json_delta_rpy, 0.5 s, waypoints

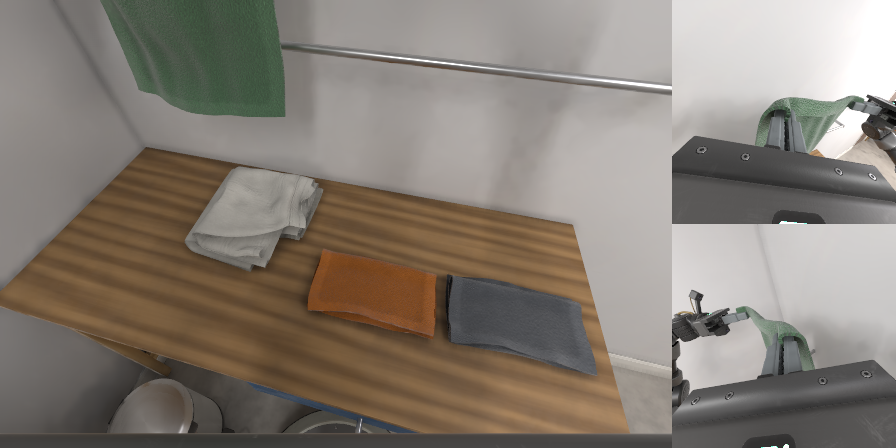R 522 108 1608, 70 72 -2, 72 -70 -3, 3. L 574 329 1609, 64 -76 -2, -76 -64 2, 3. Base. Head 0 52. Camera 125 0 1477, 61 0 -79, 0 -100 0

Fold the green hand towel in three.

{"right": {"position": {"x": -0.2, "y": 0.2, "z": 36.2}, "rotation": {"roll": 0.0, "pitch": 0.0, "yaw": 0.1}, "grip": 0.02}, "left": {"position": {"x": -0.1, "y": 0.7, "z": 36.0}, "rotation": {"roll": -0.1, "pitch": 0.0, "yaw": 0.2}, "grip": 0.01}, "base": {"forward": -0.1, "left": 0.0, "turn_left": 0.0}}
